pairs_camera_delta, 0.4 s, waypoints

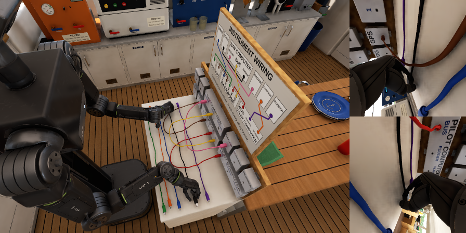R 88 372 778, 23 97 12, 96 -25 16, 15, tips 12 20 104, 12 58 105, 5 37 62, -9 33 56, -18 33 50. L -47 -55 1081, -20 -21 96, -96 23 -15, 14, tips 12 -20 104, 13 -58 105, 5 -37 63, -8 -34 56, -18 -33 50. Base. Camera 1661, -1 -58 -82

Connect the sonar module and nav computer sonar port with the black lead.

R: position x=+0 y=+0 z=+0 grip=-7 thumb thumb_x=+0 thumb_y=+5 thumb_z=+0 index index_x=+1 index_y=-6 index_z=+0 middle middle_x=+0 middle_y=+0 middle_z=+0 ring ring_x=+0 ring_y=+0 ring_z=+0 little little_x=+0 little_y=+0 little_z=+0 | L: position x=+0 y=+1 z=+1 rotation rx=-0.1 ry=+0.0 rz=+0.1 grip=-10 thumb thumb_x=+1 thumb_y=-7 thumb_z=+0 index index_x=+1 index_y=+7 index_z=+0 middle middle_x=+0 middle_y=+0 middle_z=+0 ring ring_x=+0 ring_y=+0 ring_z=+0 little little_x=+0 little_y=+0 little_z=+0 | base forward=+0 left=+0 turn_left=+0.0
